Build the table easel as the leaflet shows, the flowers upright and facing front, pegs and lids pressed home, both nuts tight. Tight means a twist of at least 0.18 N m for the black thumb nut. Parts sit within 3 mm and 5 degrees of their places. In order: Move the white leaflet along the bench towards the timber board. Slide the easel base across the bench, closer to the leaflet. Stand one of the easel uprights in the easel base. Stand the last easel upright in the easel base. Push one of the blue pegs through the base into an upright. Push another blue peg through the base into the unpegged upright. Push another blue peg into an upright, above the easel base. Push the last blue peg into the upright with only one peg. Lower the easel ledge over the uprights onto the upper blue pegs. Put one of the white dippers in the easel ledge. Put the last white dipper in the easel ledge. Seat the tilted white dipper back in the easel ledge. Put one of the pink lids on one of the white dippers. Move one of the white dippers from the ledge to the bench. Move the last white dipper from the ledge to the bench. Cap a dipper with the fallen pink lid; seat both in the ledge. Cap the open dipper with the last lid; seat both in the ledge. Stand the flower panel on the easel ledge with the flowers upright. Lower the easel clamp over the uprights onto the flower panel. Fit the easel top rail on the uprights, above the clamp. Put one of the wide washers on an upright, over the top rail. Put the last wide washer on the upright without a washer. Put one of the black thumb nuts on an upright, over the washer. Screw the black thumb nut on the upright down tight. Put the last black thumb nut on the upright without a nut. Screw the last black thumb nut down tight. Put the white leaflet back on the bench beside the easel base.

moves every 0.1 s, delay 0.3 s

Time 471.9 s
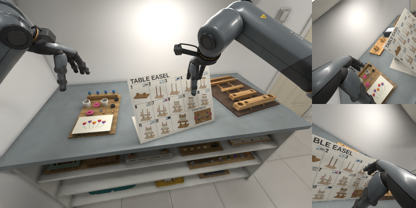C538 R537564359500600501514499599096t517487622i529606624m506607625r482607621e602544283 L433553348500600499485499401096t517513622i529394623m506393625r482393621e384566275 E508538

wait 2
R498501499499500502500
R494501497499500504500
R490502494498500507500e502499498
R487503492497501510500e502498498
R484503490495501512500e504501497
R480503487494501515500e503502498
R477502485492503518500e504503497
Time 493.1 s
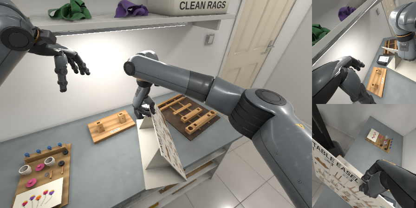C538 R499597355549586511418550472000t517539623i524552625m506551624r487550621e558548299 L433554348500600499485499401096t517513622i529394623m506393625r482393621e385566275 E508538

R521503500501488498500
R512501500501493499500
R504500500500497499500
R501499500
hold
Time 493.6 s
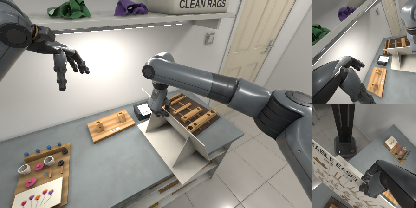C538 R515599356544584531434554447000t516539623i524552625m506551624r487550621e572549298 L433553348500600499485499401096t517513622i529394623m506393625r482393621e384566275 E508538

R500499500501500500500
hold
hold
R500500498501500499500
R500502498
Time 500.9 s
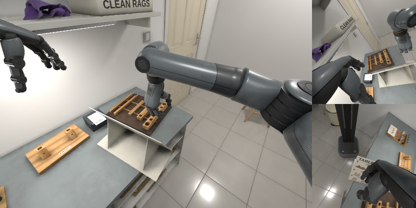C538 R511588351547581535438559447031t517523623i526570625m506570625r485570621e572543297 L430538323500600499486499401096t517513622i529394623m506393625r482393621e376550254 E508538

B499500425
B499500429
B500500434
B500500441
B500500449
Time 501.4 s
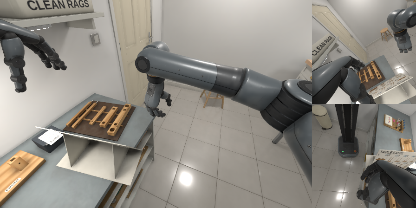C538 R511588351547581535438558447031t517523623i526570625m506570625r485570621e572543297 L430538323500600499485499401096t517513622i529394623m506393625r482393621e376550254 E508538

B500500457
B500500466
B500500475
R498499499 L498500499 B500500485
R497500500 L498500499 B500500494
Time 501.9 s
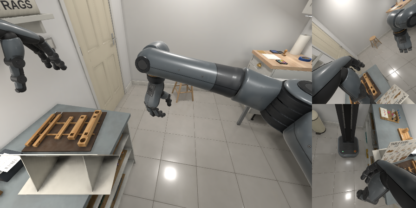C538 R511588351547581535438558447031t517523623i526570625m506570625r485570621e572543297 L430538323500600499485499401096t517513622i529394623m506393625r482393621e376550254 E508538

R498500500 B504500500
L499500499 B513500501
B522500501
B531500501
B540500502
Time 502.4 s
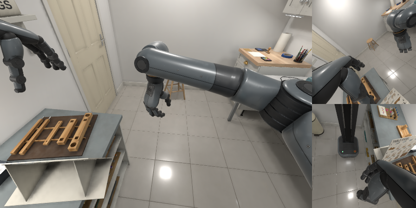C538 R511588351547581535438559447031t517523623i526570625m506570625r485570621e571543298 L430538323500600499485499401096t517513622i529394623m506393625r482393621e376551255 E508538

B547500502
B553500502
B558500502
B562500502
B566500502
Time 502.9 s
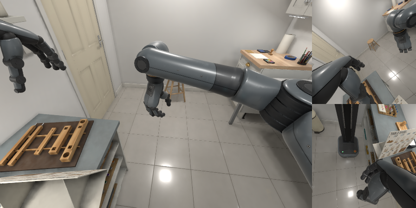C538 R511588351547581535438559448031t517523623i526570625m506570625r485570621e571543298 L430538323500600500485500401096t517513622i529394623m506393625r482393621e376551254 E508538

B567500502
B568500501
B567500501
B565500501
B561500501
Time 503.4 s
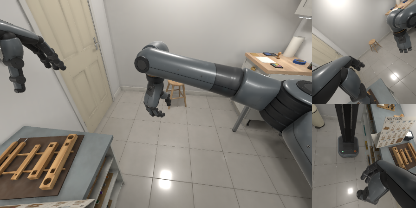C538 R511588351547581535438559447031t517523623i526570625m506570625r485570621e571543297 L430538323500600499485499401096t517513622i529394623m506393625r482393621e376551254 E508538

B557500501
B551500501
B544500501
R500498498500499500500 B536500501
B528500501
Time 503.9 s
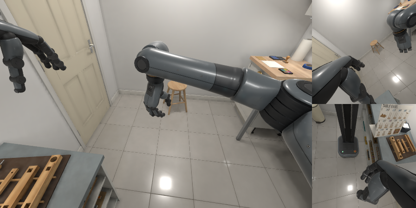C538 R511588350547581535438558447031t517523623i526570625m506570625r485570621e571543297 L430538323500600499485499401096t517513622i529394623m506393625r482393621e376551254 E508538

B520500500
R499499497 B510500500
B503500502
B501500508
B502500519
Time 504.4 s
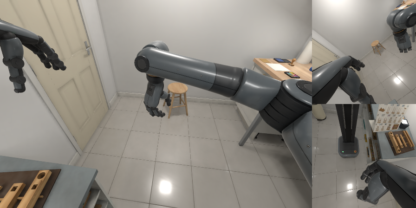C538 R511588351547581535439558447031t517523623i526570625m506570625r485570621e571543297 L430538323500600499485499401096t517513622i529394623m506393625r482393621e376551253 E508538

B504500531
L498501502 B505501541
R498501501 B507501549
L498500499500499500500 B508501557
R499499499 B509501563
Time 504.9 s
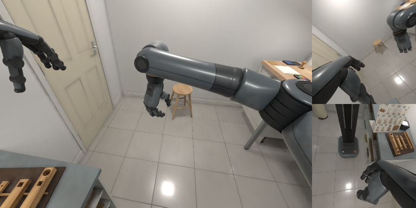C538 R511588351546581535439558447031t517523623i526570625m506570625r485570621e571543298 L430538323500600500485499401096t517513622i529394623m506393625r482393621e376551255 E508538

B509501569
R499499500 B510501574
B511501578
L499500500 B511501579
B511501579
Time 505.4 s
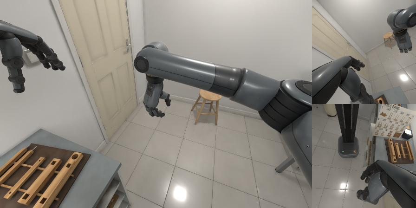C538 R511588351547581535439558447031t517523623i526570625m506570625r485570621e571543298 L429538323500600499486499401096t517513622i529394623m506393625r482393621e376551254 E508538

B510501578
B510501576
B510501571
B509501565
B508501559
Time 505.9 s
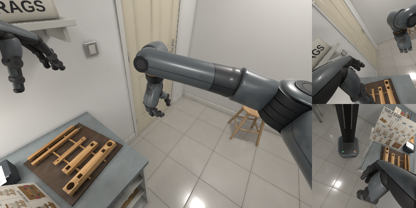C538 R510588351547581535439558447031t517523623i526570625m506570625r485570621e571543297 L429538323500600499486499401096t517513622i529394623m506393625r482393621e376551254 E508538

B507501552
R501500499 B506501544
R502500499 B505501534
L502499500 B503501524
B502501514
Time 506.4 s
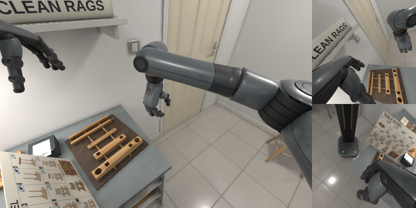C538 R510588351547581535439558447031t517523623i526570625m506570625r485570621e571543298 L429538323500600499486499401096t517513622i529394623m506393625r482393621e376551254 E508538

R502500500 L503500500
hold
hold
hold
hold
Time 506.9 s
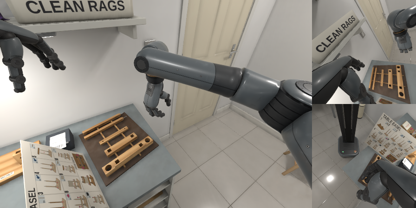C538 R511588351547581535439558447031t517523623i526570625m506570625r485570621e571543298 L430538323500600499486499401096t517513622i529394623m506393625r482393621e376551254 E508538

B500500500
E511499
E535498
E567497
E599495
E624494
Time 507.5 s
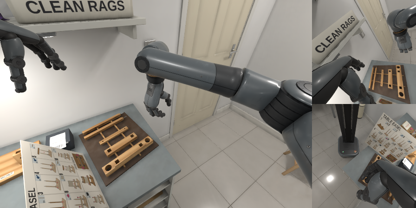C538 R512588351547581535438558447031t517523623i526570625m506570625r485570621e572543297 L431538324500600499485499401096t517513622i529394623m506393625r482393621e377551255 E508538

E638493
E639493
E625494
E599495
E564497
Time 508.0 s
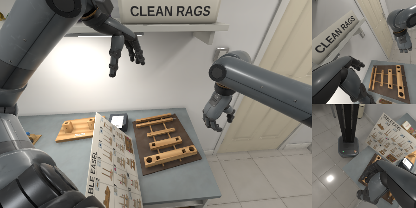C537 R574589328558581507420558485031t517523623i526570625m506570625r485570621e599544252 L490539345499600499438499422096t517513622i529394623m506393625r482393621e409551313 E538537

hold
hold
hold
hold
hold
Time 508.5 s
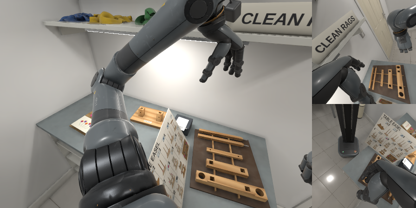C535 R615589280554581478423558526031t517523623i526570625m506570625r485570621e600544201 L550540336499600500408499462096t517513622i529394623m506393625r482393621e463552347 E567535

hold
L501504504500499500500t500499500i500501500m500501500r500501500
L503510510500497501500t500494502i499506501m500507500r501507500
L506519520499495502500t500489502i499511501m500512500r501512500
L508527529498492503500t500486501i499514501m500512500r501512500
L509535536498490504500t500487500i499512500m500512500r501512500
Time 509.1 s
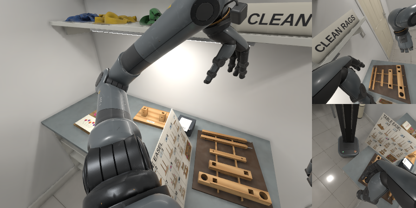C535 R616589279554581477423558527031t517523623i526570625m506570625r485570621e600544200 L552541336499600500408499462096t517512622i529395624m506394625r482394621e465552347 E568535

L509540540499488504500t500491499i499511500m500512500r501512500
L506542540500486504500t500496500i500504500m500505500r500505500
L501543539500484504500t500496500i500503500m500505500r500504500
L496544538501484502500t500491500i500503500m500501500
L491543538502483501500t500498500i500502500m500502500e488512495
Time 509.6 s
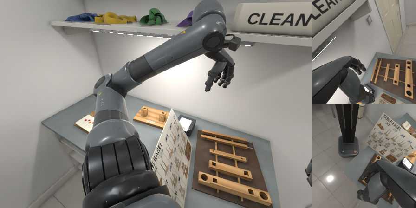C535 R616589279554581477423558527031t517523623i526570625m506570625r485570621e599544200 L556558354493600496416492446064t517494623i527414625m506413625r484413621e463557347 E568535

L486541539503484501500t500494500i500504500m500503500
L483539540504486500500t500502500i500499500m500501500
L482536541503488499500i500499500
L482536543503489499500
L482536544502491499500
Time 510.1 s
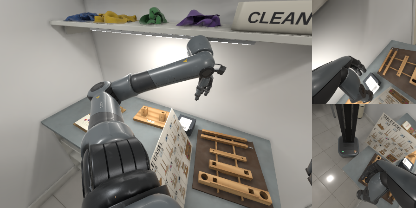C535 R616588279554581477423558527031t517523623i526570625m506570625r485570621e599544200 L551581375490599495436490424054t517488624i527418625m506416625r484415621e457563345 E568535

L481536543501493499500e494508495
L481536542501494499500
L480538540500495499500
L478539538499496499500
L477540536498496500500
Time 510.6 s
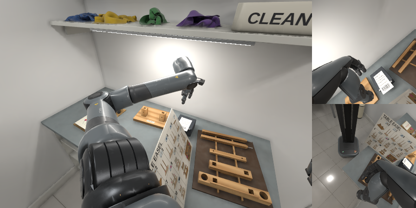C535 R616589279554581477423558527031t517523623i526570625m506570625r485570621e599544200 L542602399493600496451493413057t517490624i527416625m506416625r484415621e453571341 E568535

L475541533498497500500
L474542531498497500500
L472544528497497500500
L472543525496498500500
L474539521496498500500
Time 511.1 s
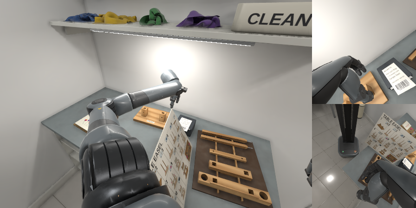C535 R615589279554581477423558527031t517523623i526570625m506570625r485570621e599544200 L529624419493599492457490410057t517490624i527416625m506416625r484415621e454577340 E568535

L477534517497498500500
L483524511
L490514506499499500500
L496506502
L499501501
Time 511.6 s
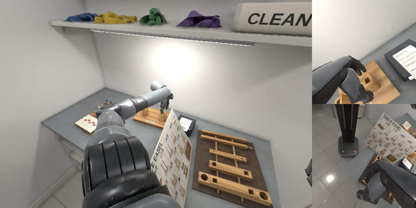C535 R616589278554581477423558527031t517523623i526570625m506570625r485570621e600544199 L515645430493599484461483410057t517490624i527416625m506416625r484415621e459583340 E568535

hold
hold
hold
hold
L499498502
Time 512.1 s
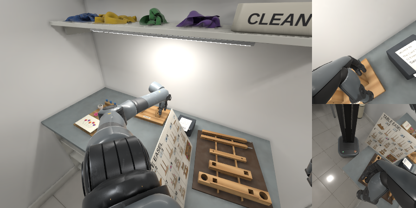C535 R616589279554581477423558527031t517523623i526570625m506570625r485570621e599544200 L513648431493598484461482409057t517490624i527416625m506416625r484415621e461584341 E568535

L499497506
L499496510
L498496511499499500500
L498497510
L499497507
hold
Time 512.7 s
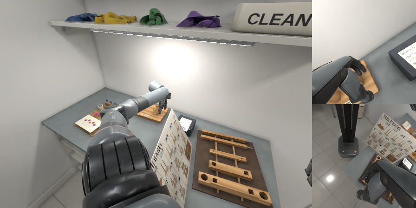C535 R616589279554581477423558527031t517523623i526570625m506570625r485570621e600544200 L513647434493598484461483409057t517490624i527416625m506416625r484415621e463584342 E568535

hold
L500500500
hold
L500500500
L499500500
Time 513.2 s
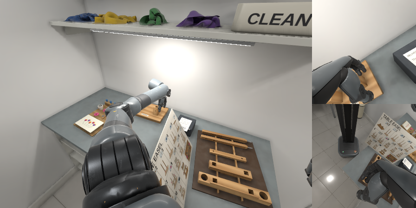C535 R616589279554581477423558527031t517523623i526570625m506570625r485570621e600544200 L513646437493598483462482409057t517490624i527416625m506416625r484415621e467583343 E568535

L498498502502500500500
L497497506505500501500
L493497513509500502500
L488498519512501502500
L484501522513503501500
L483504521512504501500
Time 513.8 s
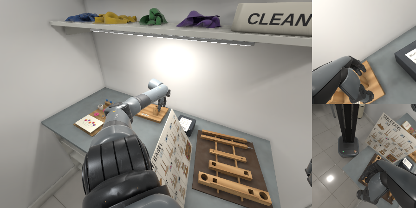C535 R616589279554581477423558527031t517523623i526570625m506570625r485570621e600544200 L512645439493599486462485409057t517490624i527416625m506416625r484415621e466583343 E568535

L487505516509503502500
L492504509506502501500
L496502504
hold
hold
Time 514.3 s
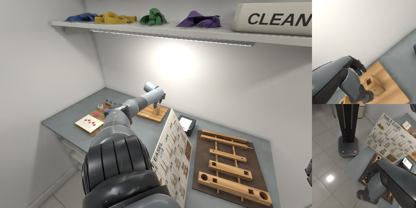C535 R616589279554581477423558527031t517523623i526570625m506570625r485570621e600544200 L505646450490599507458503409057t517490624i527416625m506416625r484415621e466584342 E568535

L500500500
hold
hold
L500501500
L500504500
L501508500
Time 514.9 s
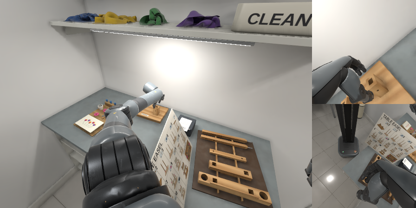C535 R616589279554581477423558527031t517523623i526570625m506570625r485570621e599544200 L503647451490599510457505410057t517490624i527416625m506416625r484415621e466585342 E568535

L501512499
L501514499
L500515500
L500514500
L500513499
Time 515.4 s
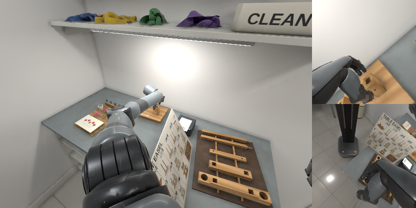C535 R616589279554581477423558527031t517523623i526570625m506570625r485570621e599544200 L504651451490599510457505410057t517490624i527416625m506416625r484415621e468586342 E568535

L500509500
L500505500
L500502500
hold
hold
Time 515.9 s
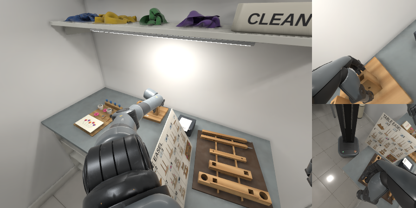C535 R616589279554581477423558527031t517523623i526570625m506570625r485570621e599544200 L504658451490599510457505410057t517490624i527416625m506416625r484415621e472589342 E568535

Lt500497500i500503500m500503500r500503500
Lt500495500i500505500m500505500r500505500
Lm500505500
Lt500496500i500505500m500505500r500505500
Lt500496500i500505500m500505500r500505500
Lt500496500i500505500m500505500r500505500
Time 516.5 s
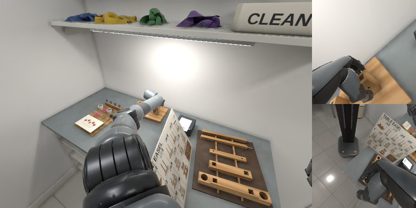C535 R616589279554581477423558527031t517523623i526570625m506570625r485570621e599544200 L504658451490599510457505410051t517487624i527420625m506419625r484419621e473589342 E568535

Lt500496500i499505500m500505500r500505500
Lt500496500i500501500m500500499r500505500
Lt500496500m500499500r500505500
Lt500501500i500501500m500501500r500505500
Lt501484497i499512498m500507499
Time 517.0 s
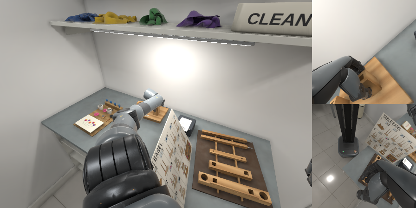C535 R616589279554581477423558527031t517523623i526570625m506570625r485570621e599544200 L504658451490599510457505410040t517481624i526426625m506425625r485426621e473589342 E568535

Lt503466488i498522494m500513496
Lt505454479i498529490m500516495
hold
L500499500500501500500t505455480i498530490m500517495r500502500
hold
Lt506456479m500518494
